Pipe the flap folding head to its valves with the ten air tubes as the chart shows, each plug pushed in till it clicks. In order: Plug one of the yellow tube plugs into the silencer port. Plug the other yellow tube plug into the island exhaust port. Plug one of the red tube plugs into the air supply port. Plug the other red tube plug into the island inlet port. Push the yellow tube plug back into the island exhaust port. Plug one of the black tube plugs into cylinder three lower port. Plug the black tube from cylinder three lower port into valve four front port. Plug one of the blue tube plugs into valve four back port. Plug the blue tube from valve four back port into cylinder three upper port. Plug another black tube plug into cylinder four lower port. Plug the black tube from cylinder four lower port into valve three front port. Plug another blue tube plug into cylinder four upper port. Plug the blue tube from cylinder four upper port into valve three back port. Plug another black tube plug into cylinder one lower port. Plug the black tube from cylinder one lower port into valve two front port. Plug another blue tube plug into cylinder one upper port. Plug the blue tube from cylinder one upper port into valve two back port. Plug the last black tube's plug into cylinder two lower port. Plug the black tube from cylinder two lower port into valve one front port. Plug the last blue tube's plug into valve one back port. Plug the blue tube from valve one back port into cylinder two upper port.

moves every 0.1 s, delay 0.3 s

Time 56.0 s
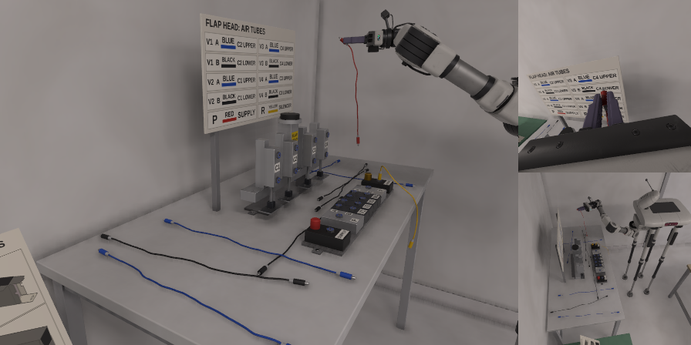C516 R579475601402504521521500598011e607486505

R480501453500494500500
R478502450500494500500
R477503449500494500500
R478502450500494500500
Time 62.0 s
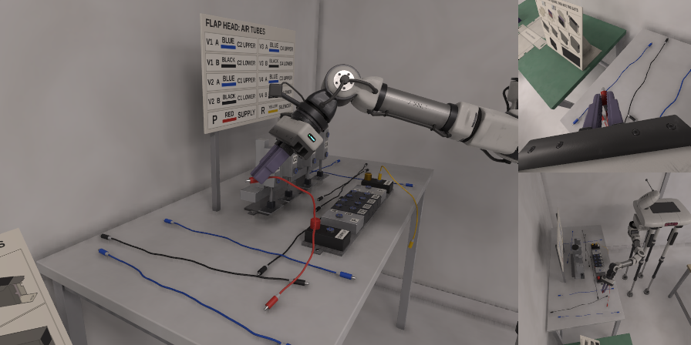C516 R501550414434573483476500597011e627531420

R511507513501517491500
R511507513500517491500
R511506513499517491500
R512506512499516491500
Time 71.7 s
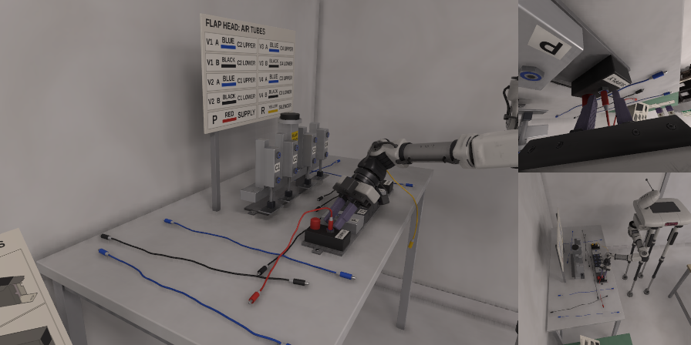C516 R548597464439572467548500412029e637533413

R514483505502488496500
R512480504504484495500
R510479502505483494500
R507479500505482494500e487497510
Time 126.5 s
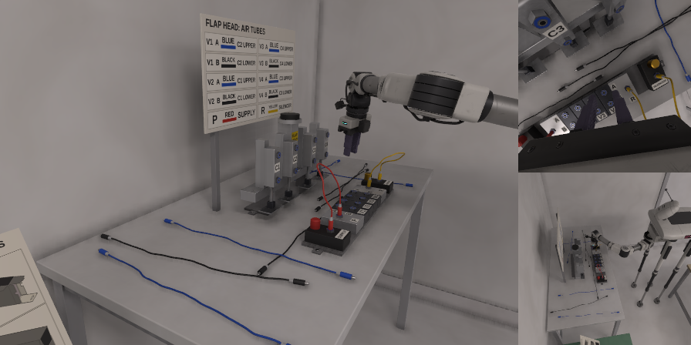C516 R577568545496598518573490568029e593513444

R488501508504482504500
R488502507503482504500
R488502506503482505500
R489503506503482505500
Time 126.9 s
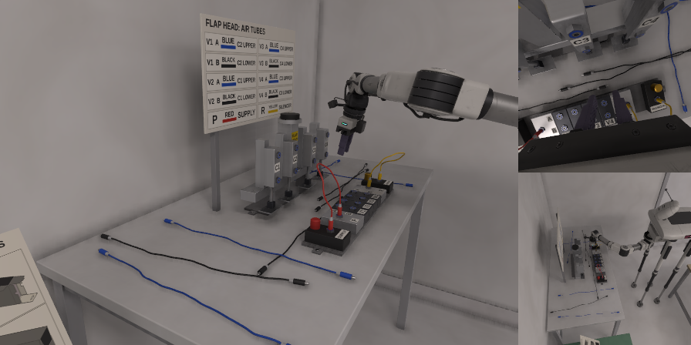C516 R572569549485596522552489585029e594511446

R491505505503482505500
R491505504502481505500
R491506503502481505500
R492508503501482506500
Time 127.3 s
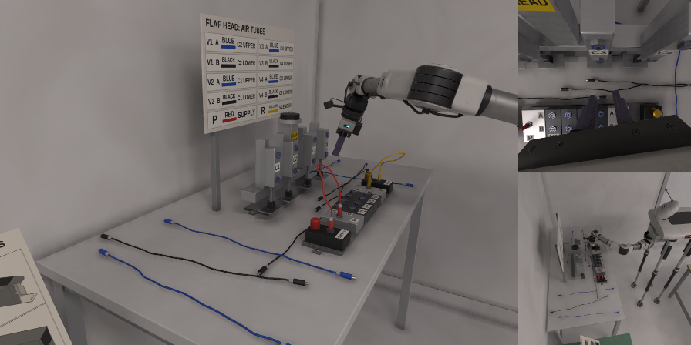C516 R567570551472594520528488595029e595509450

R493510502501482506500
R495511501501482506500
R496512499500482505500
R498513499500482505500
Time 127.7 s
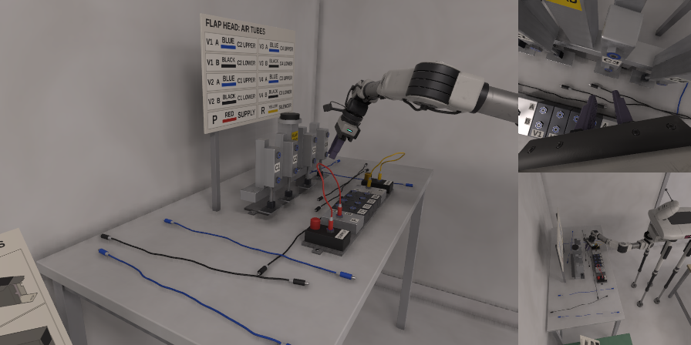C516 R563574552460591513502487599029e596509455

R499514498499482506500
R499514498499481506500
R499513497499481505500
R499512497498482505500
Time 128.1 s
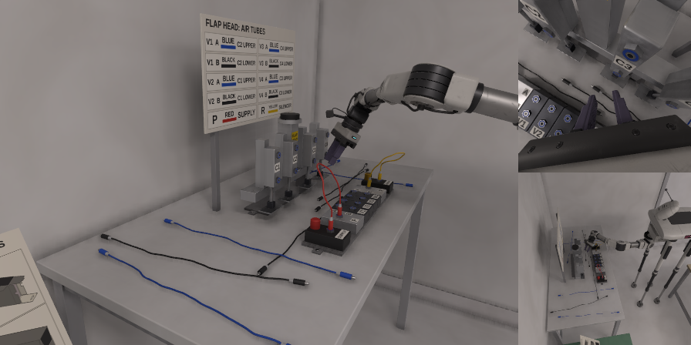C516 R562579552451587500476486596029e598510463

R499512497498482505500
R499514497498483505500
R497522497498489504500
R496530497
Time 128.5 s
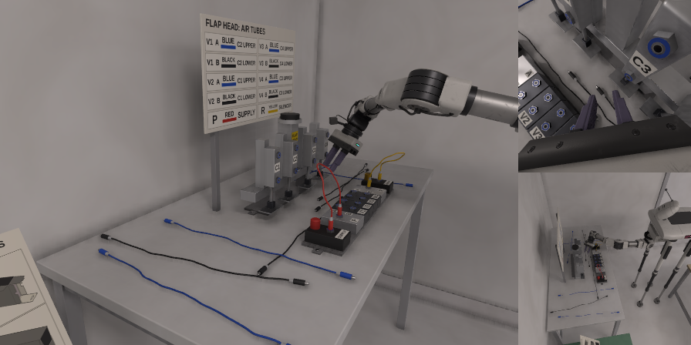C516 R561584551447583484451485586029e600514472

R495529497500499500500
R496522498
R498512499
hold
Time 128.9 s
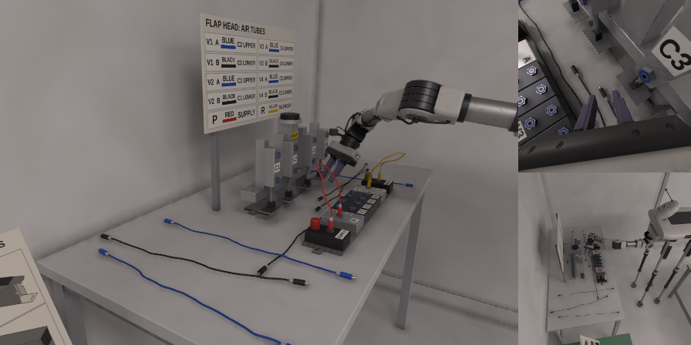C516 R560596549446581477443485581029e601521477

hold
hold
hold
hold
hold
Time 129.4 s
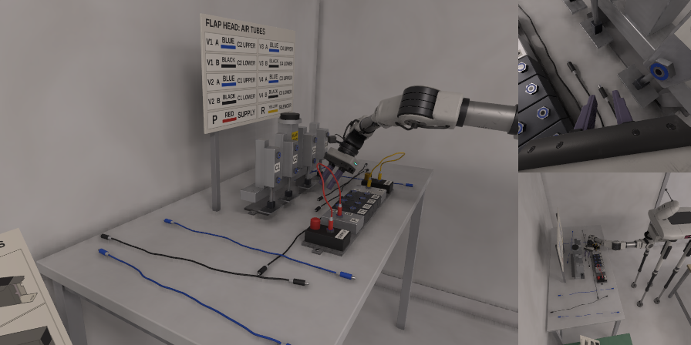C516 R559599549446581477443484581029e601523477

R493507497500503500500
R488515494500506501500
R489520494500506500500
R493519497500504500500
R497516499500502500500
R499512500
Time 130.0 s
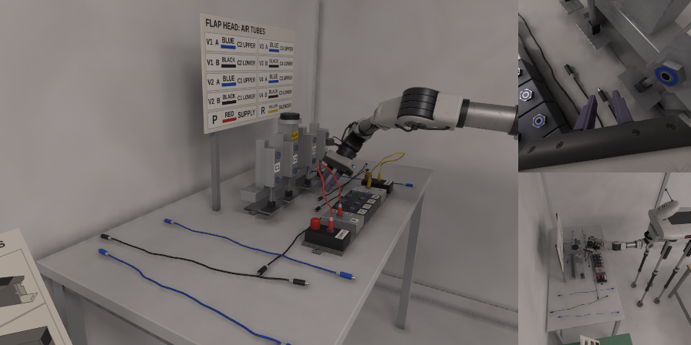C516 R556603548444581480448484584029e599525474

R500506500
hold
hold
hold
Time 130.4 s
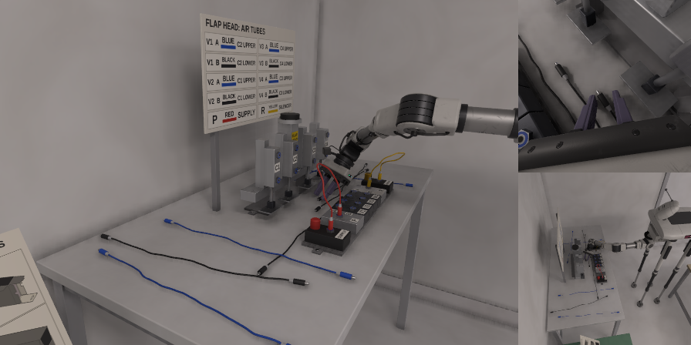C516 R555608547444581482450484585029e599527474

R500501500500500500472
hold
hold
hold
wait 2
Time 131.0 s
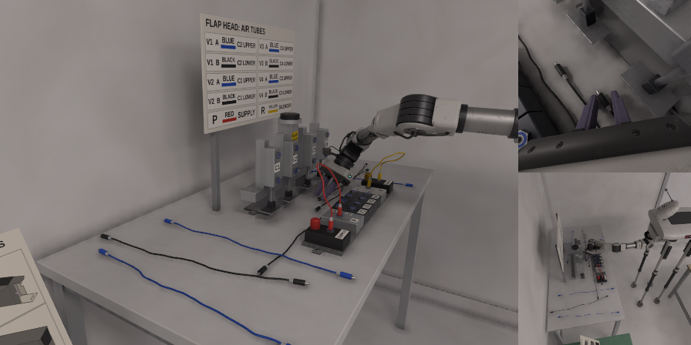C516 R555608547444581482450484585018e599527475

hold
hold
R500490500
R500477500
R500460500
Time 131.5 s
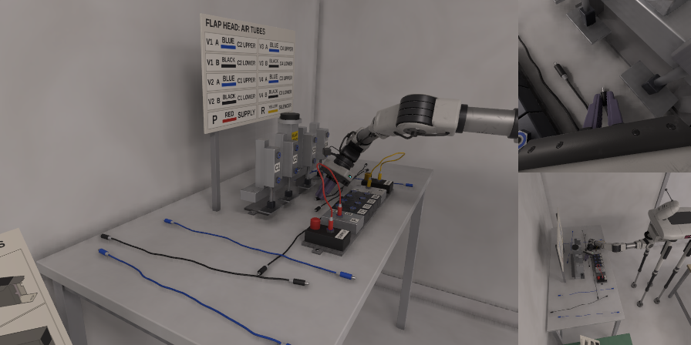C516 R555608547444581482450484585010e599527475

R500454500
R500469500
R499489500
hold
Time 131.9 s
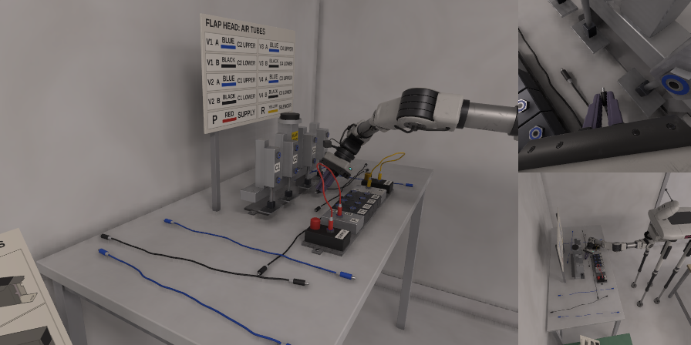C516 R555596547444581482450484585011e599519472

hold
hold
R501486500499505500500
R503471500499509499500
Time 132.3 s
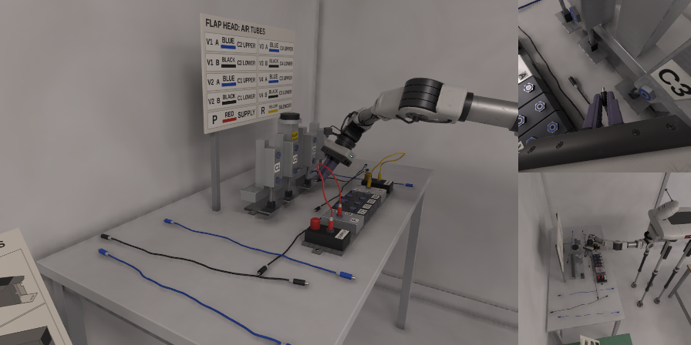C516 R555591547444581482450484585011e599518472

R504457500499512499500
R506451500498515499500
R513451497497518499500e501470475
R521457492497519499500e496484468
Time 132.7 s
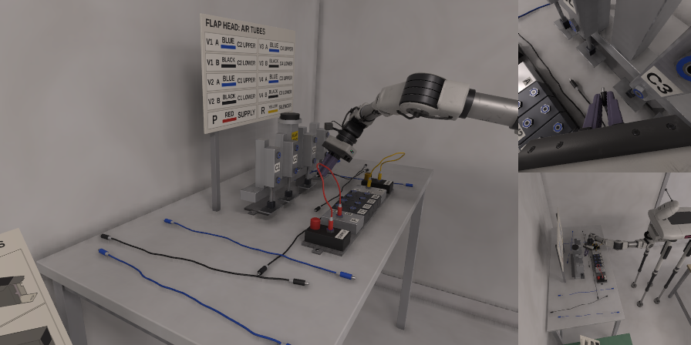C516 R556583547443581486457485589011e599511467

R530468487497518499500e491500463
R537479483497518500500e493499464
R542491480497518500500e494502465
R543499480497518500500e494509468
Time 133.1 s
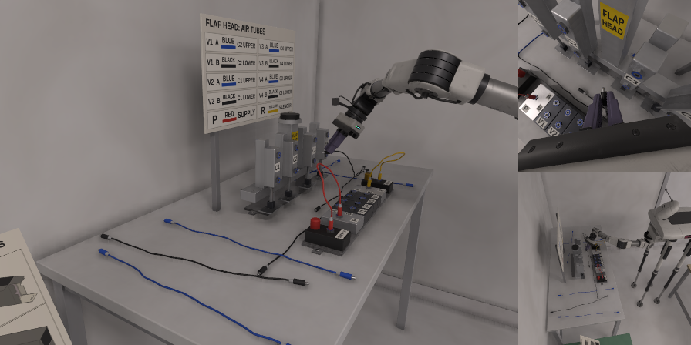C516 R563563545442581498483489598011e598503454

R534507486497518500500
R520513494497519500500
R500521505497519500500
R483526515498518500500
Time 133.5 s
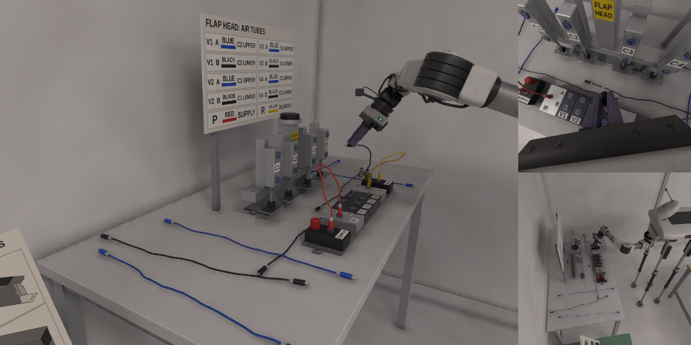C516 R580560537442581511510494599011e596505441

R470529523498517500500
R465529526498517501500
R466522524499513501500
R471515520500508501500
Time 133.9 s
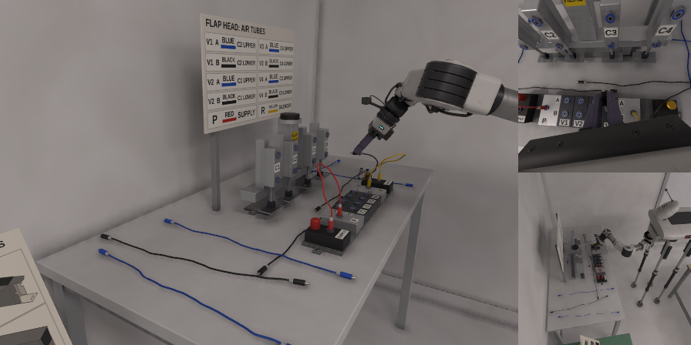C516 R580567539446581522534497594011e594509438

R477507515
R483502511
R491500506
R497500502
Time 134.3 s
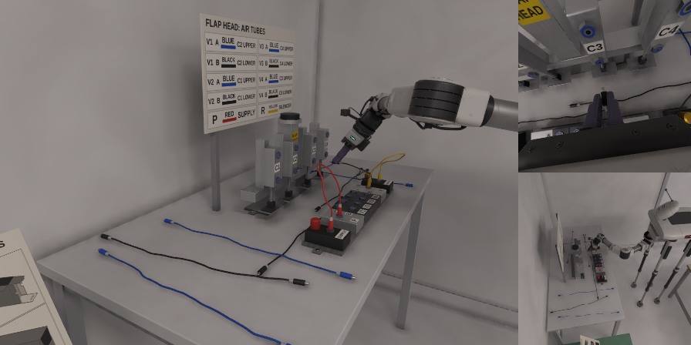C516 R565577550450582530552500586011e592518443

hold
hold
R500500500
hold
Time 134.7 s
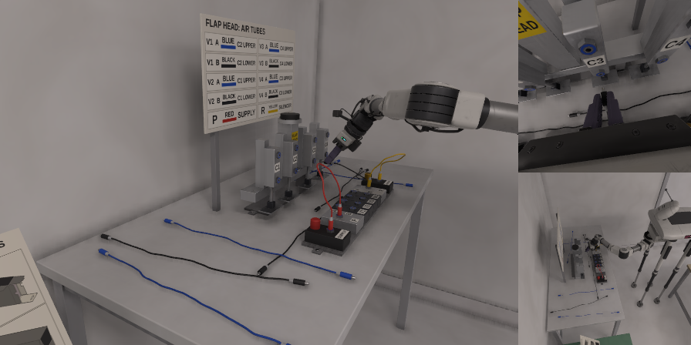C516 R561577552450581530551500586011e593518444

hold
R496500502500501501500
R492500504
R490500506
R490500506501500500500
R492500505
R493500504
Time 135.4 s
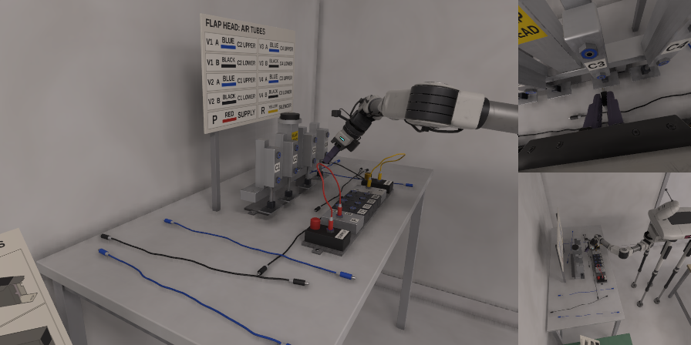C516 R559577553450581530552501585011e593519445

R494500503
R495500503
R496500502500500501500
hold
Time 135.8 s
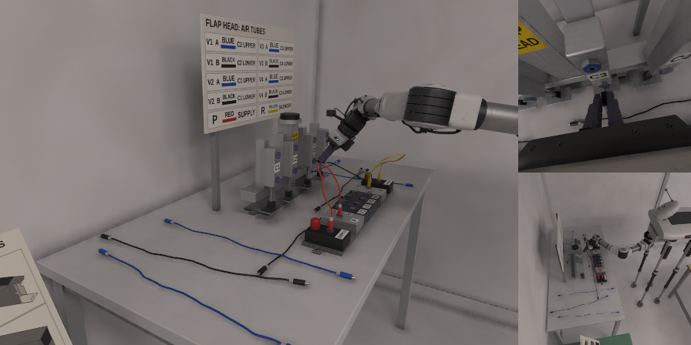C516 R556577555450581531552500585011e593520447

hold
R496500502
R493500503
R492500504
